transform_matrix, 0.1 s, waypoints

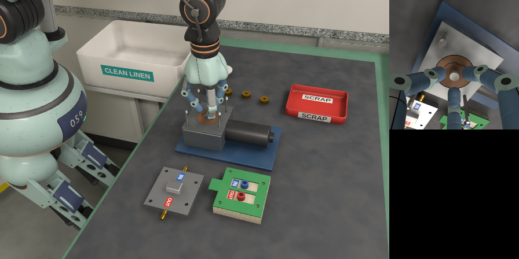R 449 -42 103, 0 0 -100, 99 -10 0, 25, tips 0 -21 147, 18 10 147, -18 10 147. Base. Camera 595 -674 603, -21 73 -66, 97 23 -6
matrix: 0.101 0.995 0.001 0.449 0.995 -0.101 0.000 -0.042 0.000 0.002 -1.000 0.103; gripper: 0.025; thumb: 0.000 -0.021 0.147; index: 0.018 0.010 0.147; middle: -0.018 0.010 0.147
base: 0.000 0.000 0.000

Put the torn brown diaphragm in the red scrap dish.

matrix: 0.097 0.995 0.003 0.449 0.995 -0.097 0.002 -0.042 0.002 0.003 -1.000 0.091
